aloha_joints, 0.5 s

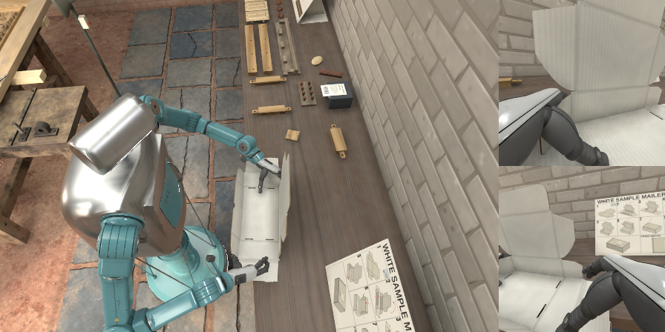R joints -15 36 3 129 51 -49 42, 391 -208 917, 13 71 -69, 99 -17 1, 96, tips 15 -12 123, 21 106 124, 4 107 125. L joints 24 34 -37 93 68 -31 22, 501 95 858, -2 -74 -67, -99 12 -11, 87, tips 19 5 124, 21 -97 125, 4 -97 125. Torso joints 336. Base. Camera 443 -566 2058, -2 55 -83, 100 -5 -6
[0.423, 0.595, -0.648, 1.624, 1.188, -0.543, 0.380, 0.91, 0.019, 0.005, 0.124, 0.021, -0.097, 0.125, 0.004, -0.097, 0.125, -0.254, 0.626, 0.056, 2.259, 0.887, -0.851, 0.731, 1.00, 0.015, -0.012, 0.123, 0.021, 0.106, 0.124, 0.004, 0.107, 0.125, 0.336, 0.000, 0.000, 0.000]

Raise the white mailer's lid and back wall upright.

[0.412, 0.589, -0.664, 1.591, 1.209, -0.501, 0.297, 0.75, -0.011, -0.003, 0.120, 0.021, -0.097, 0.125, 0.004, -0.097, 0.125, -0.375, 0.529, 0.084, 2.178, 0.868, -0.673, 0.685, 1.00, 0.015, -0.012, 0.124, 0.021, 0.106, 0.124, 0.004, 0.107, 0.125, 0.336, 0.000, 0.000, 0.000]
